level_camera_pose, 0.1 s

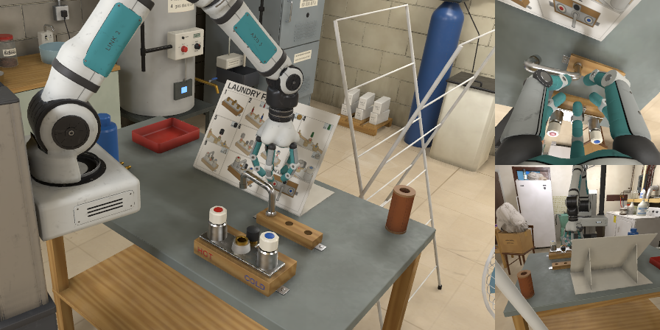R 109 600 1154, 0 100 -1, 26 0 -96, 43, tips 0 -30 147, 28 -10 146, 17 24 147, -17 23 146, -28 -9 147. Base. Camera 1609, 3 45 89, 100 -6 0
R527650539500600499526500404043t500500500i500500500m500500500r500500500l500500500 B500500500

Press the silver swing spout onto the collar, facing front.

R527650539500600500526500404050t500495499i505499500m503504500r496505500l495498500
